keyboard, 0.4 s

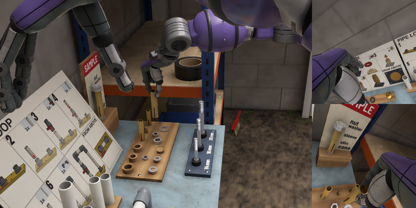R -40 450 964, 0 100 0, -62 -1 78, 7, tips 15 30 124, 16 59 125, 6 44 65, -10 42 57. L -103 149 345, 0 100 0, 100 0 8, 96, tips 15 12 123, 21 -106 124, 4 -106 125, -13 -107 122. Base. Camera 597, -3 45 89, 100 7 0

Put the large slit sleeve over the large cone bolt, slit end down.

R> d74 r42 s18 x7 middle 0 0 -2 ring 0 1 -2
